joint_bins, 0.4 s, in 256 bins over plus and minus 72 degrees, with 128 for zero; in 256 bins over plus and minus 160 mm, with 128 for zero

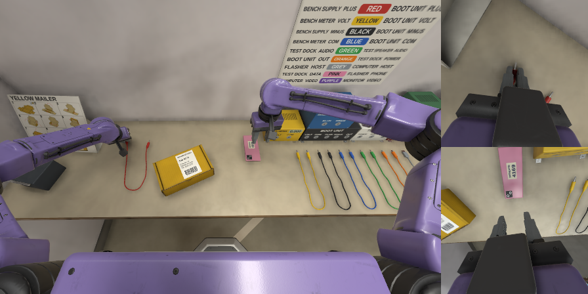R joints 104 41 71 101 -54 -94 79, 504 -152 174, 0 0 -100, 11 -99 0, 40. L joints 94 59 53 81 -100 -44 72, 608 461 28, 44 18 -88, 36 -93 -1, 11. Torso joints 802. Base. Head 0 56. Camera 121 0 686, 56 0 -83, 0 -100 0

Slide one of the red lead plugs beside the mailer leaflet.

128 128 128 128 128 128 128 109 121 110 127 99 135 119 159 22 128 128 128 128 128 128
